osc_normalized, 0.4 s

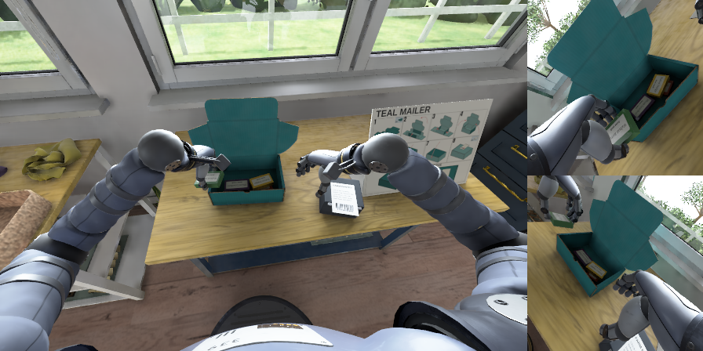R 441 -172 902, -3 14 -99, 92 40 3, 68, tips 15 5 124, 21 88 125, 4 89 125, -13 89 121, -27 90 109. L 488 114 905, 0 6 -100, -96 27 1, 47, tips 15 -14 124, 21 -76 126, 4 -76 125, -12 -74 121, -27 -72 109. Base. Head -6 50. Camera 127 -8 1333, 63 -7 -77, -10 -99 0

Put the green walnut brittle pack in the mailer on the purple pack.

[0.000, 0.000, 0.000, 0.000, 0.000, 0.000, -0.42, 0.000, 0.000, 0.000, 0.000, 0.000, 0.000, 0.000, 0.000, 0.000, 0.000, 0.000, 0.000, 0.000, 0.000, 0.000, 0.356, -0.321, -0.278, 0.177, -0.057, 0.296, 0.33, 0.000, 0.000, 0.000, 0.000, 0.000, 0.000, 0.000, 0.000, 0.000, 0.000, 0.000, 0.000, 0.000, 0.000, 0.000, 0.000, 0.000, 0.000, 0.000, 0.000]
